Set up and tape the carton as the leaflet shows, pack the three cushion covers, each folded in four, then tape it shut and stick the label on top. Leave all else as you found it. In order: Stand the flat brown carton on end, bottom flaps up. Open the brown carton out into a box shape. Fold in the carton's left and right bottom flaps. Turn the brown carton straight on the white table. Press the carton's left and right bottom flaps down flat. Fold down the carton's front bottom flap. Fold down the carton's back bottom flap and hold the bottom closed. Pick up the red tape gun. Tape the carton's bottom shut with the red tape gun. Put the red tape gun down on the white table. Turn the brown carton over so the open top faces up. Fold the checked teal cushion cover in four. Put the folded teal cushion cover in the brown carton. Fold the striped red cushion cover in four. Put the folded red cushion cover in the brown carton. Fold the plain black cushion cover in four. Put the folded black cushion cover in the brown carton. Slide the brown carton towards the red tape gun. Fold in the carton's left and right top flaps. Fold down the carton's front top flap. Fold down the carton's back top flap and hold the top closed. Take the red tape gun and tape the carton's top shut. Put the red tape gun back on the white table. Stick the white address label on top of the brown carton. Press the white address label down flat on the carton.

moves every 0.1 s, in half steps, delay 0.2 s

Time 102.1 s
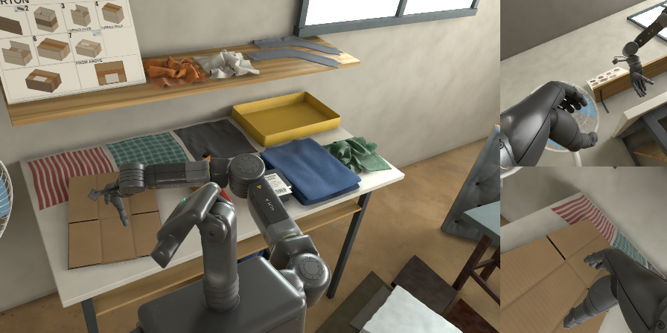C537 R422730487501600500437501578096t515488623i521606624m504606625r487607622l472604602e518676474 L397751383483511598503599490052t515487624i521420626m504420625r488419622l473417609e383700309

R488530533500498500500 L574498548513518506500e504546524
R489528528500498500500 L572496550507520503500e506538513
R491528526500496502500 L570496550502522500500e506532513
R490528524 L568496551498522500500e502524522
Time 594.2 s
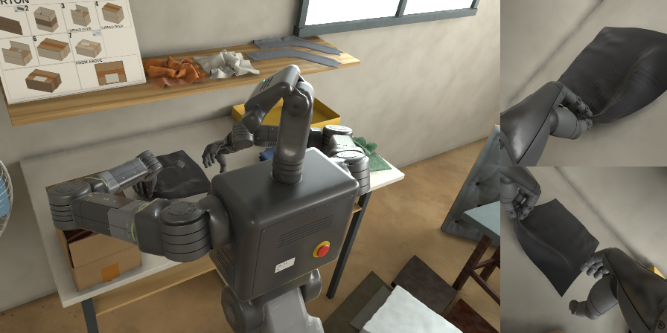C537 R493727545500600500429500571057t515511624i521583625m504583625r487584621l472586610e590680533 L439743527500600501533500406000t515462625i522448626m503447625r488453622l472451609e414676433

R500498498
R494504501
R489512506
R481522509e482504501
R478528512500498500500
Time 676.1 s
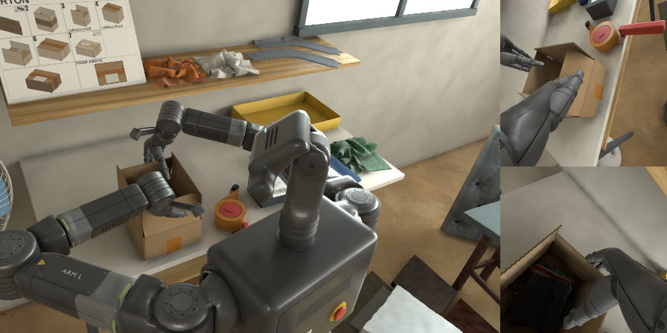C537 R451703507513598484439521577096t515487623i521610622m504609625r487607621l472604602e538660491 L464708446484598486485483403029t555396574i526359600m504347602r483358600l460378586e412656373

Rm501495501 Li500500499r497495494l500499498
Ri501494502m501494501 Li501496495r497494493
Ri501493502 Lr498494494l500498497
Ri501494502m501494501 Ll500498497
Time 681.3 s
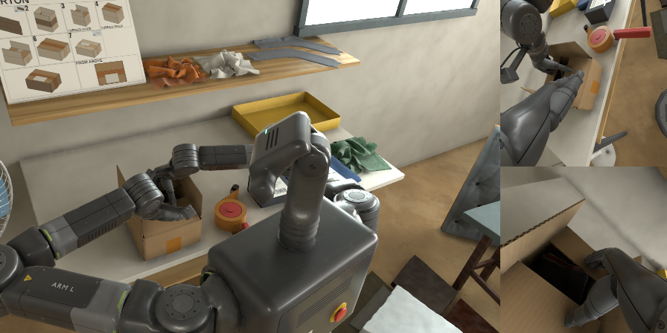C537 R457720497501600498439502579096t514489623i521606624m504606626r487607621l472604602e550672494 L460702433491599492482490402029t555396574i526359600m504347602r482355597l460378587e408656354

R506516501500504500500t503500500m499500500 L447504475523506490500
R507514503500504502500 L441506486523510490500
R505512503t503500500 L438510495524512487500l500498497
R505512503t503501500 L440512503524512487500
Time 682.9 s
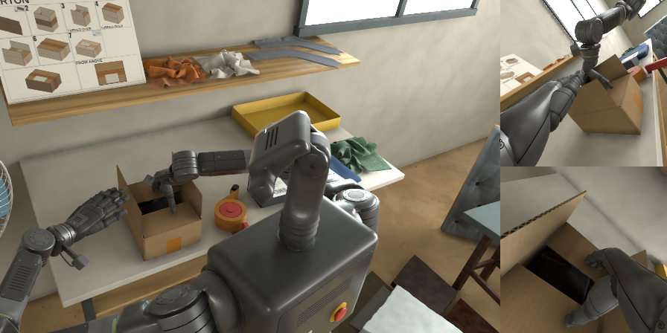C537 R457723497500600500442500581096t515490623i521606624m503606626r487607621l472604602e550674494 L428711451529580553462560430029t555396574i526359600m504347602r482355597l461378587e413679333

Rt503503501 L486514570520512488500e534572596
L493514572518512489500e539562605
L501516571516512489500e538540609
Rt502503501 L508520568515512491500e540520607
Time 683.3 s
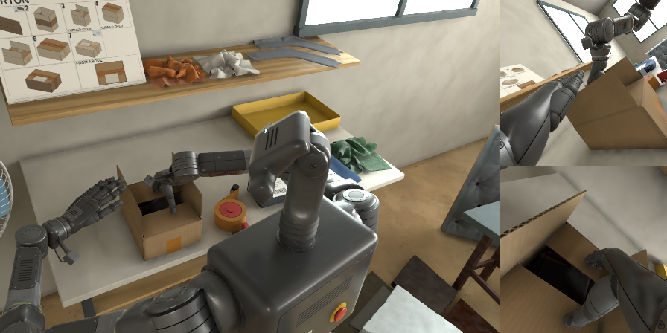C537 R457724497500600500442500582096t516490623i521606624m504606626r487607621l472604602e550674494 L424714468544566561462575446029t555396574i526359600m504347602r482355597l461378587e421697357

Rm500500499 L514522552509508494500e536514585
Rm500500499 L516524534504504497500e528510554
Rt501502500 L511514514
Rm500500501
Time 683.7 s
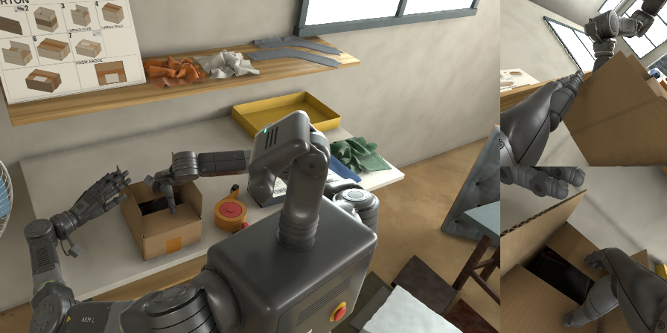C537 R457724497500600500442500582096t517490623i521606624m504606625r487607621l472604602e550674494 L426719479551559563463581454029t555396574i526359600m504347602r482355597l461378587e427700372

hold
Rt500502501
Rt500502501
hold
Rt499502501 Li501500500
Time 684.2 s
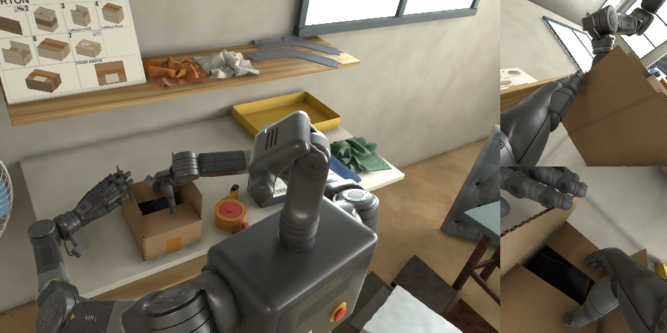C537 R457724497500600500442500582096t517491623i521606624m504607625r487607621l472604602e550674494 L427720480551559563463581455029t555396574i526359600m504347602r482355597l461378587e428701375

Rt499502500 Li501500500
L502498500i500500499
hold
Li500500499
Rt499502500 L502498500i500495494
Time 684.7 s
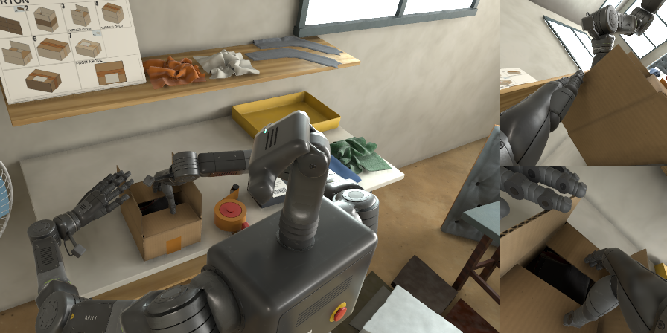C537 R457724497500600500443500582096t516491623i521606624m504607625r487607621l472604602e550674494 L427720480551559563463581455028t555396574i526361603m504347602r482355597l461378586e428701375

hold
Rt498502500
Rm499499500 Ll499499499
hold
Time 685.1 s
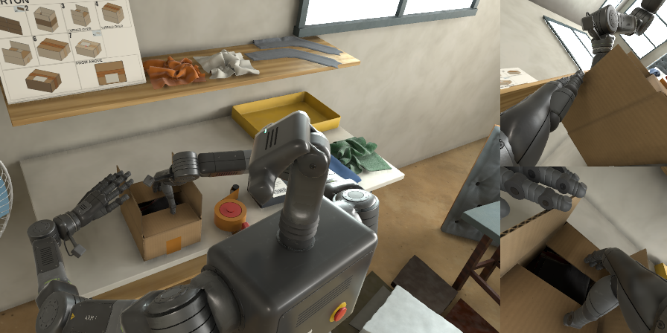C537 R457724497500600500443500582096t516491623i521606624m504607625r487607621l472604602e550674494 L427720480551559563463581455029t555396574i526360601m504347602r482355597l461378586e428701375

Rm500499501 Ll500499498
Ll500498497
Ll500499498
hold
Rm500499500
hold
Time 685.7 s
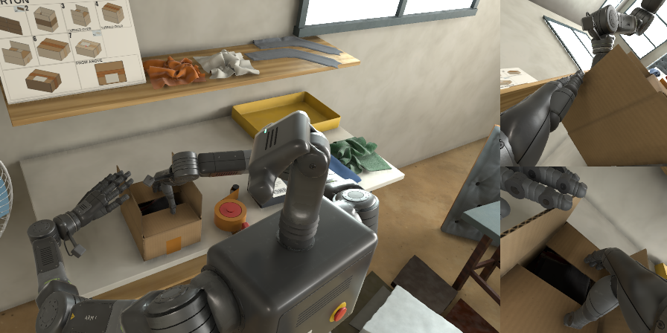C537 R457724497500600500443500582096t516491622i521606624m504607626r487607621l472604602e550674494 L427720480551559563463581455029t555396574i526359600m504347602r482355597l460378587e428701375

hold
hold
Rt498502500
Rm500498500
Li501500500
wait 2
Li500500499
hold
Rm500498501
hold
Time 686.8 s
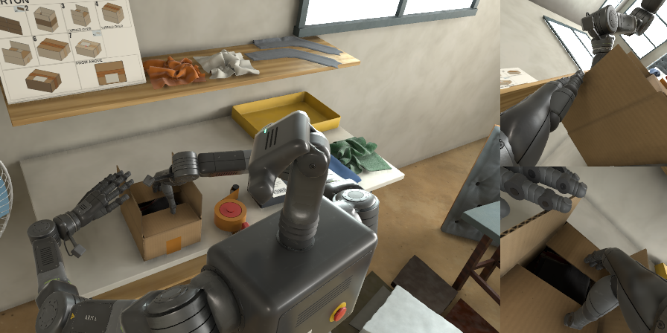C537 R457724497500600500443500582096t516491622i521606624m504607625r487607621l472604602e550674494 L427720480551559563463581455028t555396574i527361603m504347602r482355597l460378587e428701375

L504504501i500494493
L505510505
L509510506
L511508506
L514508508i501497496
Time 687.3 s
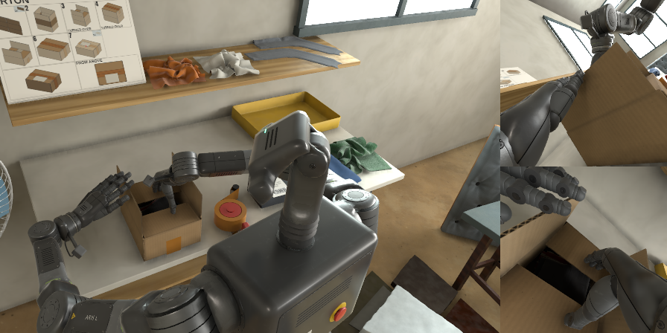C537 R457724497500600500443500582096t515491622i521606624m504606625r487607621l472604602e550675494 L427721480551559563463581455028t555396574i526360601m504347602r482355597l460378587e429701376

L516508509
L516506509i501499497
L518506509i500499498
L518506509i500503502
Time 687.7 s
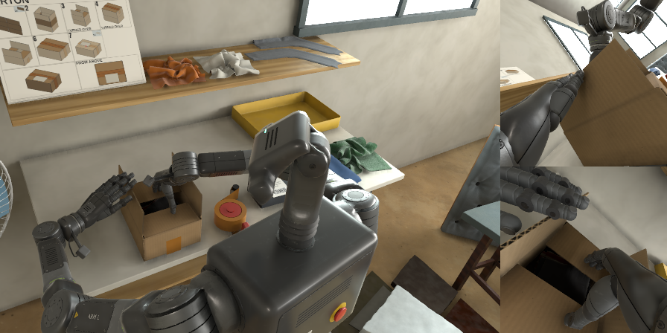C537 R457724497500600500443500582096t515491622i521606624m504607625r487607621l472604602e550675494 L430723482551558563463581455030t555396574i527356597m504347602r482355597l460378587e431702377

L518506509i501500498
Rm501498500 L518508509i501503501
L518510511i501499496
L520510511t499500501i501500497
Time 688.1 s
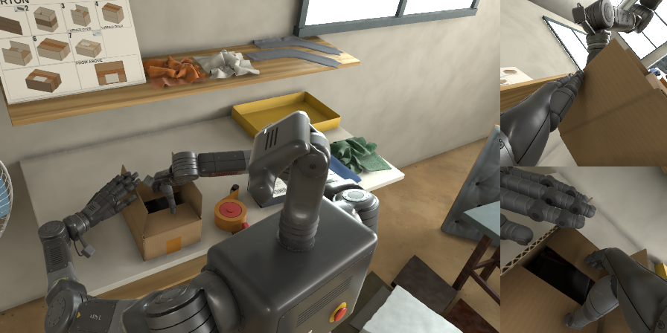C537 R457724497500600500443500582096t515491622i521606624m504607625r487607621l472604602e550675494 L432723483551558563464582455030t555396574i526357597m504347602r482355597l460378587e431703378

L520508511i500499498
Rt501501501 L518508511i500499501
L518508511t500501503
L514506508i500501502
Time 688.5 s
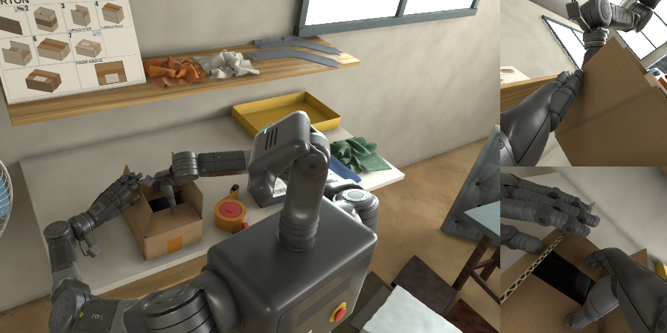C537 R457724497500600500443500582096t514491622i521606624m504606625r487607621l472604602e550675494 L435725485552558563464582455029t555395572i527356595m504347602r482355597l460378586e433704379

Rt502501500 L509504504t500502504l500499499
Rm500499501 Lt501503504
Ll500499498
Ll499498497
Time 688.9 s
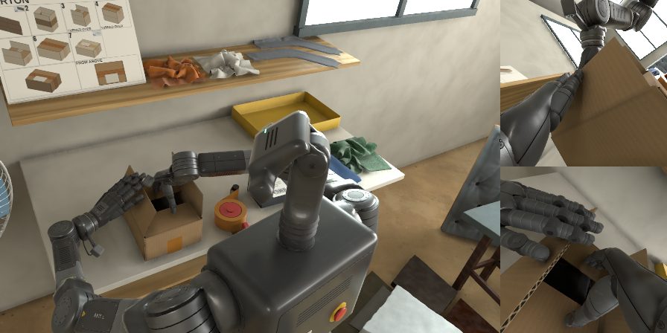C537 R457724497500600500443500582096t514491623i521606624m504606625r487607621l472604602e550674494 L437725486552558563464582455029t555395573i527357597m504347602r482355597l460377586e434704380

Rt502501501 Ll499499498
Rt503501501 Ll500499499
Lt501502504l500499499
hold
Rm499499500 Ll500498497
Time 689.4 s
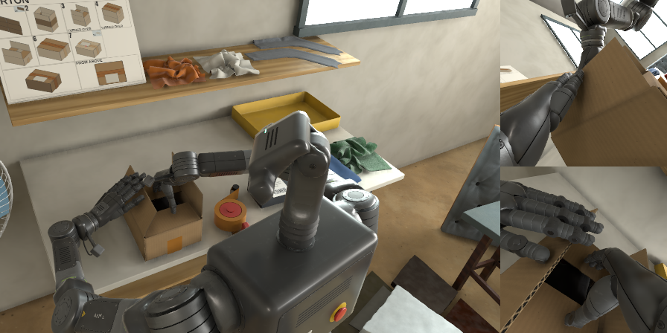C537 R457724497500600500443500582096t515491623i521606624m504606626r487607621l472604602e550674494 L437725486552558563464582455029t555396574i527357597m504347602r482355597l460378586e434704380

Lt502503504
Rt503500500m499500500 Lt502502503
Ll499499499
Lt503502502
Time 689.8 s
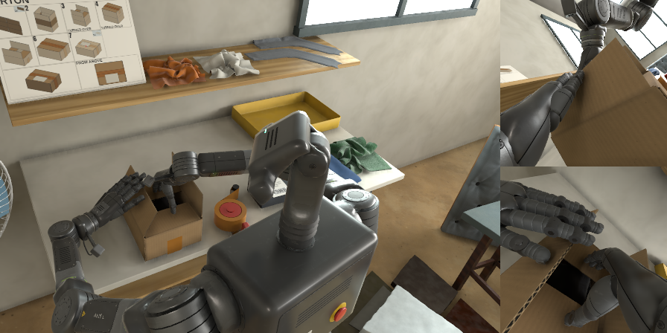C537 R457724497500600500442500582096t515491623i521606624m504606625r487607621l472604602e550674494 L437725486552558563464582455030t556396575i527357597m504347602r482355597l461377586e434704380

Rt503501500 Lt502502502
Lt502502503l500499498
Lt503503502
Lt503503503
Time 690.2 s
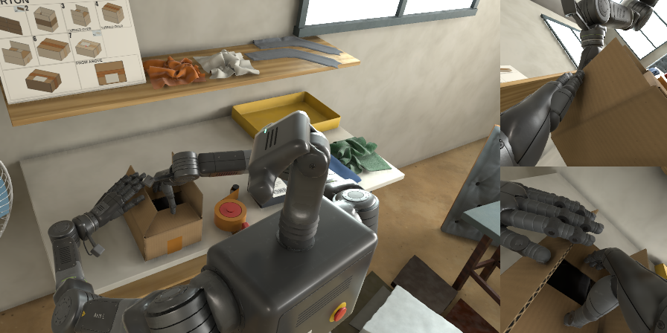C537 R457724497500600500442500582096t516491623i521606624m504606625r487607621l472604602e550674494 L437725486552558563464582455030t555396575i527357597m504347602r482355597l460376584e434704380

Lt503502502l500499499
Ll500499499
Lt503503502l500499498
Rt501501500 Lt502502502l500498498
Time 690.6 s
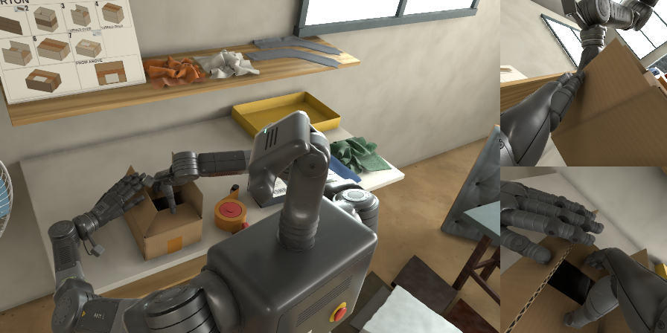C537 R457724497500600500442500582096t516491623i521606624m504606625r487607621l472604602e550675494 L437725486552558563464582455030t556397575i527357597m504347602r482355597l460377586e434704380

Lt502502501
Ll499499498
Rm500500501 Lt502501501l499499498
Lt501501501
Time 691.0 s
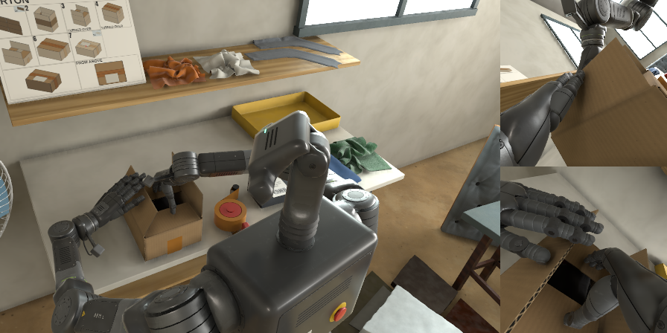C537 R457724497500600500442500582096t516491622i521606624m504606625r487607621l472604602e550675494 L437725486552558563464581455030t556397575i527357597m504347602r482355597l460377585e434704380

Ll500498498
hold
Rm501501499
Lt503502501l500499498
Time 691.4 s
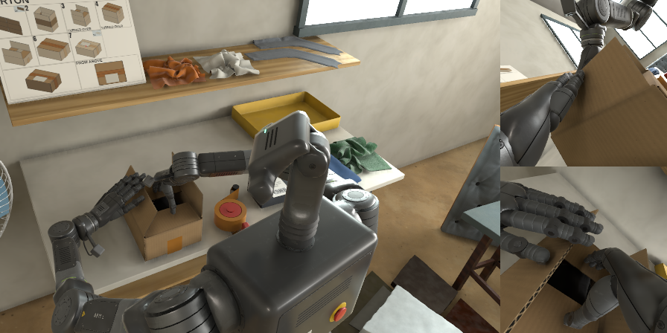C537 R457724497500600500442500582096t516491622i521606624m504606626r487607621l472604602e550675494 L437726486552558563464581455030t556397574i527357597m504347602r482355597l460377585e434704380

Rt500501500
Lt504502501l500501501
Lt505502501
Lt504502501
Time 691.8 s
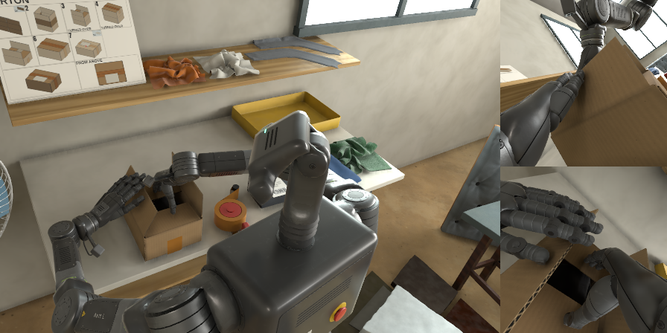C537 R457724497500600500443500582096t516491622i521606624m504606625r487607621l472604602e550675494 L437726486552558563464581455030t556397574i527357597m504347602r482355597l460376584e434704380

Lt501501501
Lt500501501
hold
Rt499501501m500500501
Lt502502501
Lt503502501
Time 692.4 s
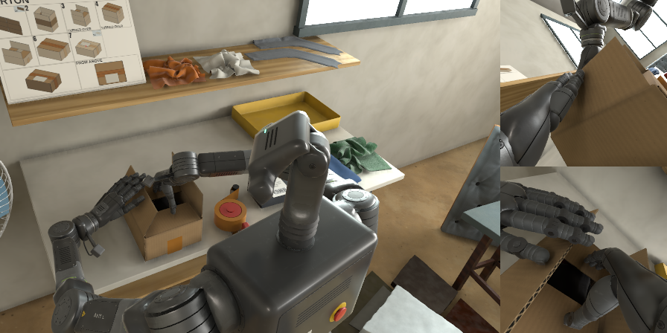C537 R457724497500600500443500582096t516491622i521606624m504607625r487607621l472604602e550675494 L437726486552558563464581455030t556396574i527357597m504347602r482355597l460377585e434704380

Lt504502501
Rm500501500 Lt499500502
Rt499501500 Lt504502501
Lt501502501
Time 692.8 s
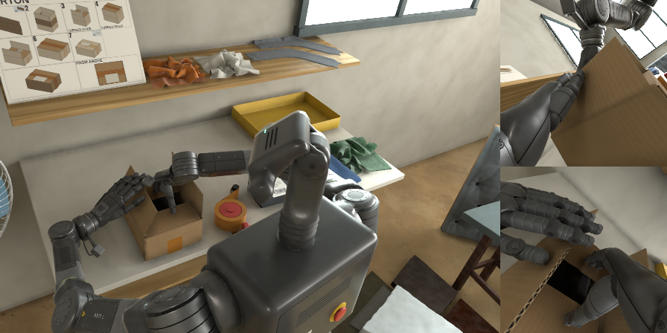C537 R457724497500600500443500582096t516491623i521606624m504606626r487607621l472604602e550674494 L437726486552558563464581455030t557397574i527357597m504347602r482355597l460377585e434704380

Lt499501502
Lt498500502
Lt503502501
Rm500501499 L506502501495498505500t501501501
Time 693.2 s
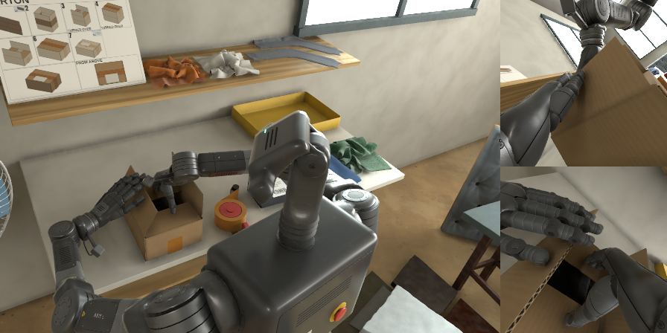C537 R457724497500600500443500582096t515491623i521606624m504606626r487607621l472604602e550675494 L437726486552558563463581455030t556397574i527357597m504347602r482355597l460377585e434704380

Rt500501500 L508504501491498508500t500501502
L510506498492498510500t500501502
L508506499492498510500t498501502
L508508499490498510500t498501502
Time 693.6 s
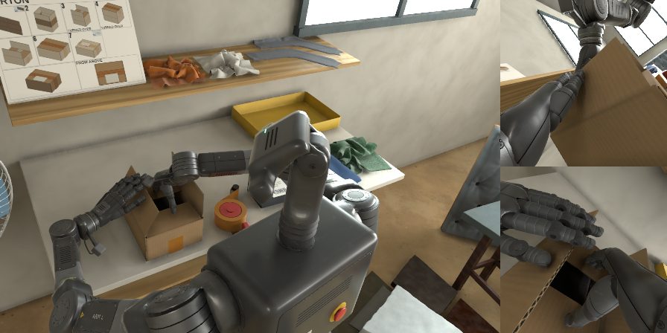C537 R457724497500600500443500582096t514491623i521606624m504606625r487607621l472604602e550675494 L437726486549562561461578451030t556396574i527357597m504347602r482355597l460377585e433704378

L508508499492498510500i500500501
Rt502501500 Lt501501502
Rm501501501 L504506499497498505500t497500503
Lt500501502i500501501
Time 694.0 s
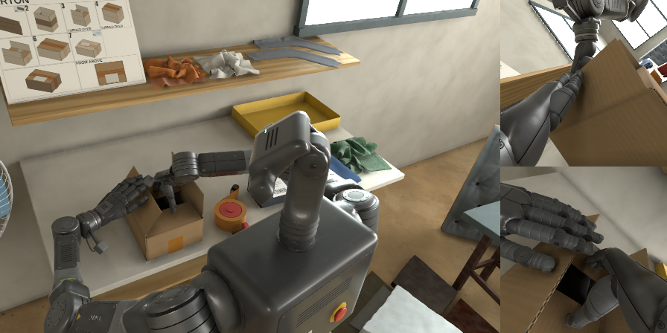C537 R457724497500600500443500582096t515491623i521606624m504607625r487607621l472604602e550675494 L438727485546567558459575448031t554396574i527355595m504347602r482355597l460377585e431704376

Lt498501502i500502502
L502504502498500502500t498501502i500501501
Lt499501502i500502502
Rt502501500 Lt500501502i500503503m500499499
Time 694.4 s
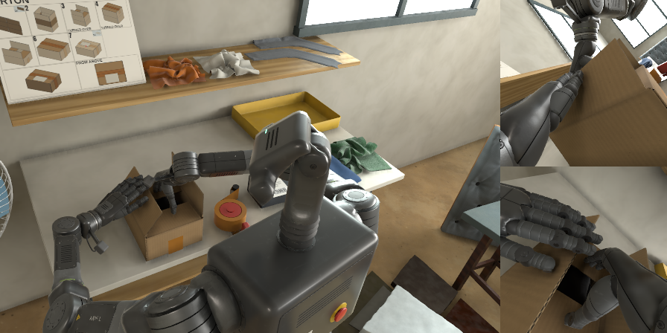C537 R457724497500600500443500582096t515491622i521606624m504607625r487607621l472604602e550675494 L438727485546567558459574447030t553396574i527355595m504346602r482355597l460377585e431704376

Lm501500500
Lm500500499
R502500500 Li500502502m500501500
R502490500
R500476502t502500501m500500499 Li500502502
R502460502m500499500 Li500501502
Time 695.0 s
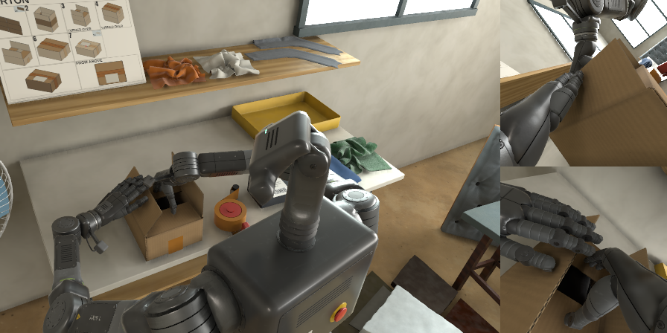C537 R458724497500600500443500582096t515492622i521606624m504607626r487607621l472604602e550674494 L438727485546567558458574447029t554396575i527357597m504347602r482355597l460377585e431703376

R502448502t499497501e499470506
R504444501t498497500 Lt499500501
R507444503
R507446503t499499500 Lt499500501
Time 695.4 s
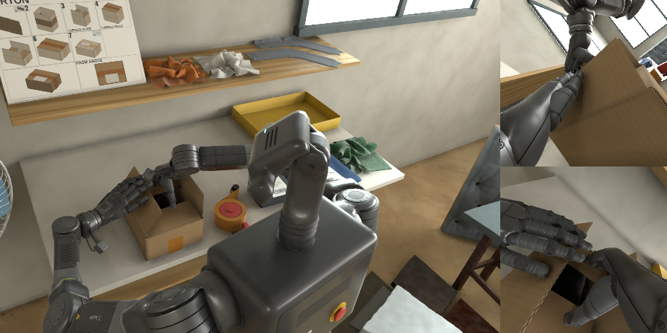C537 R457715497500600500443500582096t516489623i521606624m504606625r487607621l472604602e550669495 L438727485546567558458574447030t554396575i527356596m504347602r482355597l460377585e431703376

R507446503 Lt498500501
R509446504 Li499502503
R511450504
R509460504 Li499502502
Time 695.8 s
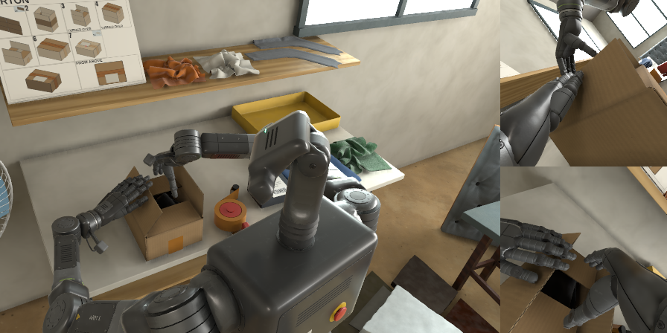C537 R459704498500600500443500582096t515488623i521606624m504606625r487607621l472604602e550664496 L438727485546567558458574447030t553396575i527356596m504347602r482355597l460377585e431703376

R507472503 Lt499500500i499503504
Lt501500499i500504504
R502496500 Lt503500499
Li500503503
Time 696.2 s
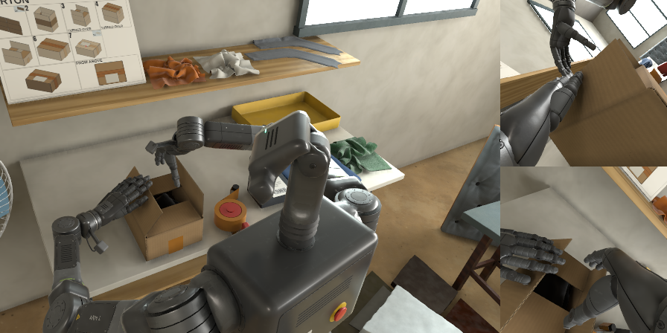C537 R460697498500600500443500582096t515488623i521606624m504606625r487607621l472604602e551661496 L438727485546567558458574447030t551396575i526355596m504347602r482355597l460377585e431704376

Lt500499500i500504503
Lt501500500r500501502
Lt503501500i499504503
Lt502501500
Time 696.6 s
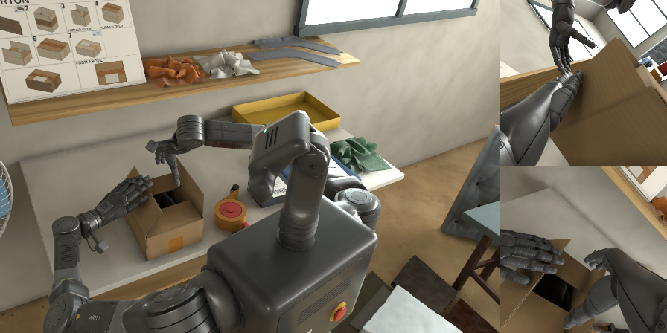C537 R460697498500600500443500582096t515488623i521606624m504606625r487607621l472604602e551661496 L438727485546567558458574447028t553395574i527357597m504347602r482355597l460377585e431703376

Lt503501500r500500501
Lt504502501
Lr499500500
Lt504502501i500502503r500503503
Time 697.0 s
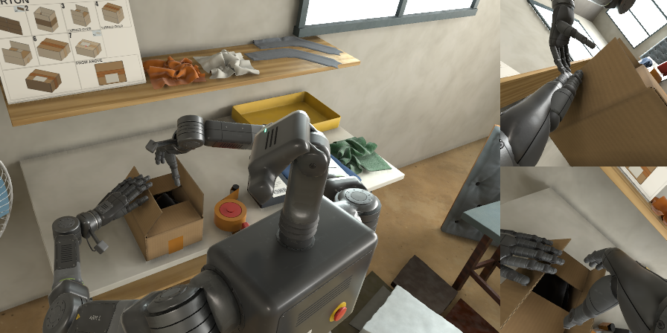C537 R460697498500600500443500582096t515488623i521606624m504606625r487607621l472604602e551661496 L438727485546567558458574447028t554395574i527358597m504347602r482354597l460377585e431703376

Lt504502501r500501500
R504496501500498500500 Lt505503501i500501502r501504504
R507492505502492502500 L504506497495500505500t504502501i499502503r500499498
R512486508502484502500e524490508 L504506497493500505500t502502501
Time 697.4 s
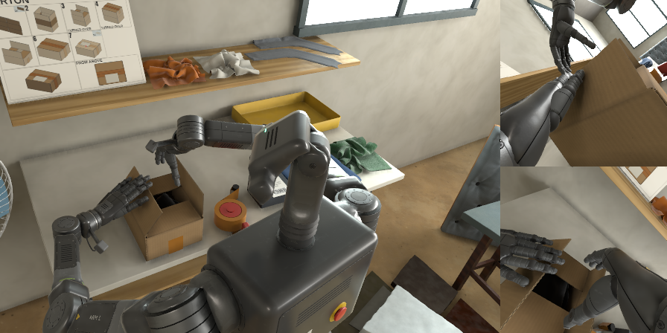C537 R460697499500600500442500582096t515488623i521606624m504606625r487607621l472604602e551661496 L438727485546567558458574447029t557396574i527358598m504347602r482356599l460377585e431703376

R516484511502476502500 L503508495491498508500t501501501i499502503r500498497
R519484515502470502500 L505508495489498508500i500501502r500499497
R521486516503470504500 L503510493489498508500i500501501r500499497e486488490
R524488518505472503500 L503510495489498508500i500501502r500500497
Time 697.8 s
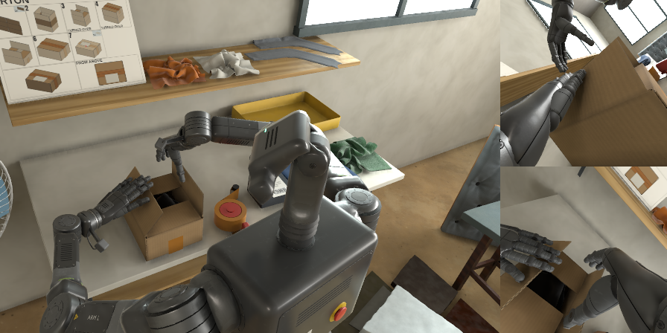C537 R462694501499600502432498573096t515488623i521606624m504606625r487607621l472604602e556660498 L438727485543571556457571444031t558397575i526357597m504347602r482356598l460377585e430703375

R523490516503472504500 L503510493489498508500t499500500
R523492516503470506500 L503510493491498508500t498500500
R526494518503470506500 L501510494491498508500i500502503r500500499
R528498519501470506500 L503510493491498508500t499500501i500503504m500501502
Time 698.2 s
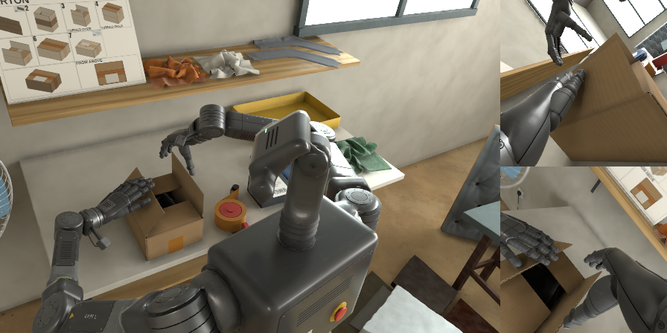C537 R467692505495600504416494554096t515488623i521606624m504606625r487607621l472604602e567661500 L438728484539576552455565439032t557397574i526354594m504347601r482355595l460377585e427700373

R528500519501472506500 L501510494491496508500t497499501m500501502r500498499
R533502523501472506500 L501512494491496508500t497499501i501504505m500501502r500499501
R535508522501470506500 L501512492491498508500t499500501i501505506
R537512526501470506500 L499512492491498508500i500505506m500502502r500502503
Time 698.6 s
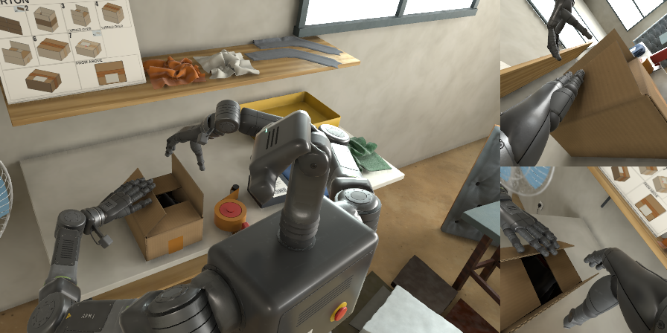C537 R472692508491600504408490537096t515488623i521606624m504606625r487607621l472604602e575662500 L438728483536579550454561436032t556396574i527353593m504345600r482353594l460377585e426699372

R540516527501472508500 L499512492493498505500i500506506m500504504
R541518527501472508500e548510493 L499514492493498505500i500506507
R539522525501472508500e541510493 L498514490493498505500i500508508m500504504r501502502
R536524522501472508500 L496514491491496506500i500507508r501502503
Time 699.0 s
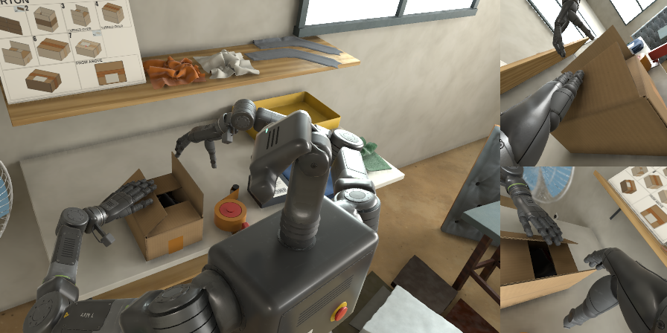C537 R480695514485599502403485517096t515488623i521606624m504606626r487607621l472604602e585665499 L438729482533582547453557433032t555396575i527354593m505345600r482354596l460377585e425698371

R530526519500472510500 L496514491491496506500t501500500m499503504
R523526516500472510500 L496516491491496506500i499507507m499504505
R516528509500472510500 L496518489491496506500i498507508m499504505
R509528504500472512500 L496520487487496508500t501500500i498507508m498503504
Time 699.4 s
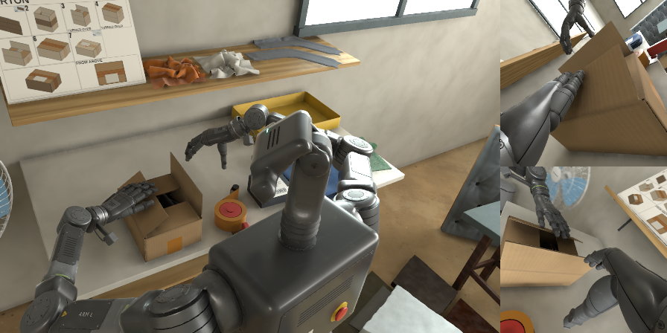C537 R487701519478598498402478496096t515488623i521606624m504606626r487607621l472604602e593668497 L438730482530585544452553430031t556396575i528356595m505346601r483354597l460377585e424696370

R502528500499472514500 L498524486484494511500i498505506
R497524496498476513500 L498524486484494511500t501500500r500501501
R497520494497482509500 L498522488485496509500i499504504
R497512494499490506500 L498516490489496506500i499503503m499502502
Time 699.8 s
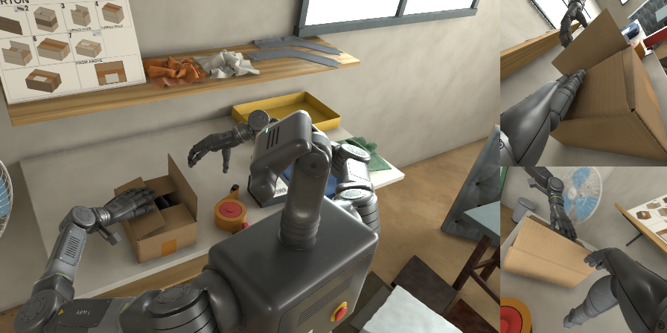C537 R489708520469595492409468475096t515488623i521606624m504606626r487607621l472604602e592676496 L438734480522590537452543424028t557397575i526359600m504348603r482355598l460377585e421694369

Lt501500500
R500500498 Lt499499500i500501501m499501501
hold
Li500501500m499501500r500502502
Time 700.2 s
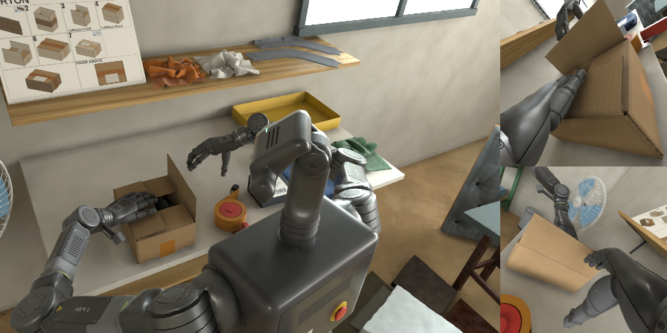C537 R488709520467594490411465471096t515488623i521606624m504606626r487607621l472604602e591678496 L438736479519592533452539421028t557397574i526360601m504348604r482355597l460377585e421692369

Li500500499m499501500
Lm499500499
R497496496 Li500498499
hold
R497498496 Li500499500m500500501
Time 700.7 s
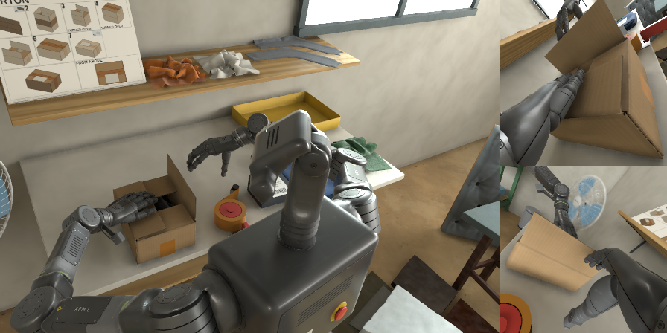C537 R488710520467594490411465472096t515488623i521606624m504606626r487607621l472604602e591678496 L438736479519592533452538421028t556396574i526359599m504348602r482354596l460377585e421692369

hold
Li500500499r501504504
hold
hold
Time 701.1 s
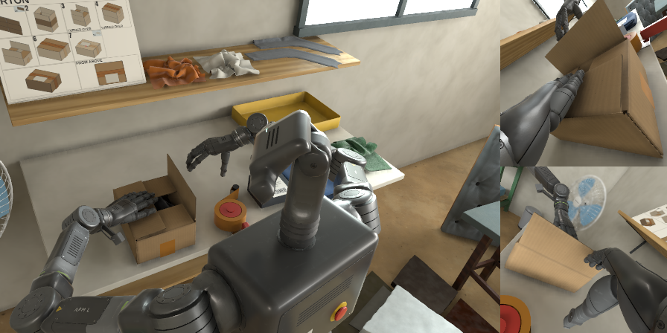C537 R488710520467594490411465472096t515488623i521606624m504606626r487607621l472604602e590678496 L438736479519592533452539421030t556396574i527357597m504347602r482354596l460377585e421692369

Lr500504505
hold
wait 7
Lm500501500r500505505
hold
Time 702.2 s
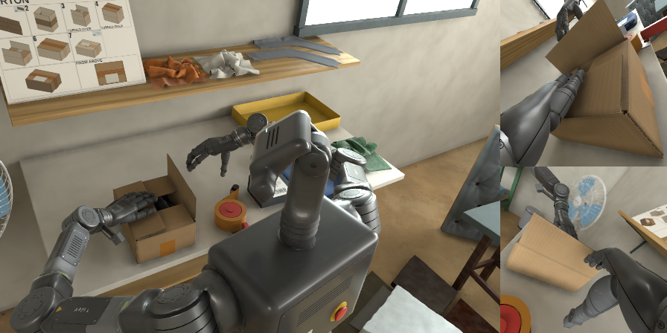C537 R488710520467594490411465472096t515488623i521606624m504606626r487607621l472604602e591678496 L438736479519592534452539421030t556396574i527357597m504347602r483355597l460377585e421692368

hold
hold
Lm500499500
hold
hold
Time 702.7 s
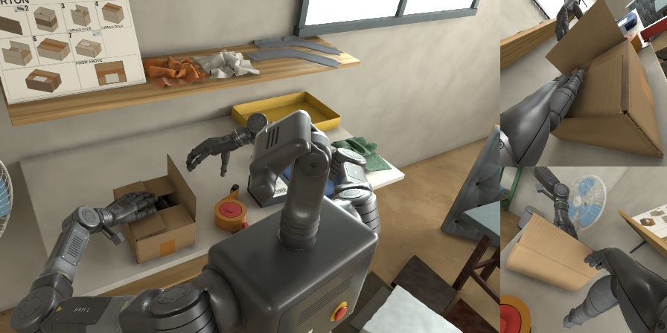C537 R488710520467594490411465472096t515488623i521606624m504606626r487607621l472604602e591678496 L438736479519592534452539421029t556396574i527357597m504347602r483355597l460377585e421692369

Lr500505506
hold
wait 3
R494498491 L499506496r499504505
R487496484 L499508496
